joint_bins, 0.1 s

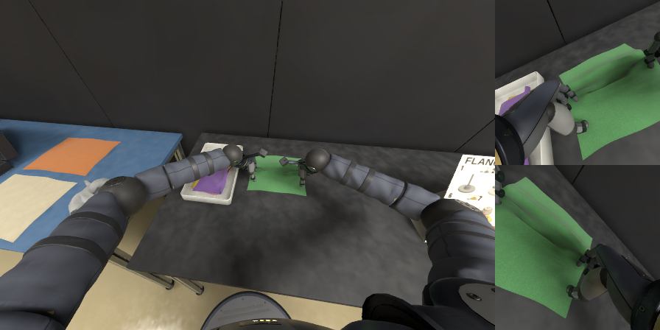R joints 47 54 -61 103 34 -77 62, 552 -308 17, -10 -6 -99, 96 -28 -8, 29, tips 15 17 124, 15 79 125, 6 44 74, -10 40 66, -21 39 59. L joints 70 6 -88 67 56 -48 59, 608 -113 17, -16 -28 -95, -96 28 8, 29, tips 15 -17 124, 15 -79 125, 7 -43 74, -10 -40 65, -21 -39 59. Torso joints 689. Base. Head -8 46. Camera 128 -11 582, 69 -10 -72, -14 -99 0

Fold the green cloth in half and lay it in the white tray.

129 129 129 130 130 126 127 79 128 128 128 128 127 128 128 128 128 128 128 128 128 128 128 130 128 129 130 129 126 128 84 128 128 128 128 128 128 128 128 128 128 128 128 128 128 128 128 128 128 128 128 128
